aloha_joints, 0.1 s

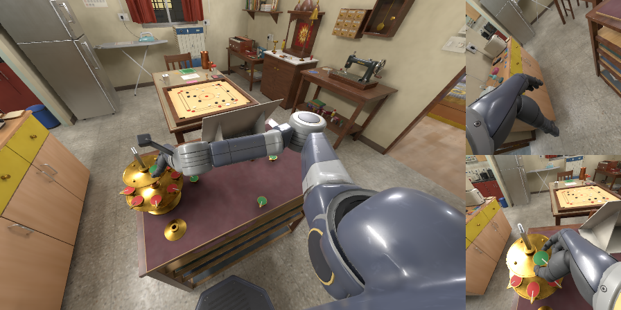R joints 26 87 -89 110 39 -65 125, 509 55 1056, 19 66 -73, 96 -28 0, 22, tips 15 21 124, 15 71 125, 7 45 63, -10 42 56, -22 42 51. L joints 88 59 -52 84 63 -83 -18, 430 556 983, 0 0 -100, -100 -9 0, 96, tips 15 12 123, 21 -106 124, 4 -106 125, -13 -107 122, -28 -104 102. Torso joints 582. Base. Head -25 45. Camera 107 -33 1445, 64 -30 -71, -42 -91 0
[1.538, 1.038, -0.906, 1.459, 1.095, -1.447, -0.319, 1.00, 0.015, 0.012, 0.123, 0.021, -0.106, 0.124, 0.004, -0.106, 0.125, -0.013, -0.107, 0.122, -0.028, -0.104, 0.102, 0.458, 1.519, -1.549, 1.914, 0.677, -1.141, 2.181, 0.22, 0.015, 0.021, 0.124, 0.015, 0.071, 0.125, 0.007, 0.045, 0.063, -0.010, 0.042, 0.056, -0.022, 0.042, 0.051, 0.582, 0.000, 0.000, 0.000, -0.435, 0.784]

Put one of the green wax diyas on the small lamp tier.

[1.538, 1.039, -0.906, 1.458, 1.096, -1.447, -0.318, 1.00, 0.015, 0.012, 0.123, 0.021, -0.106, 0.124, 0.004, -0.106, 0.125, -0.013, -0.107, 0.122, -0.028, -0.104, 0.102, 0.460, 1.518, -1.555, 1.914, 0.672, -1.136, 2.184, 0.08, 0.015, 0.022, 0.124, 0.015, 0.070, 0.125, 0.007, 0.044, 0.063, -0.011, 0.042, 0.056, -0.022, 0.042, 0.051, 0.581, 0.000, 0.000, 0.000, -0.434, 0.784]
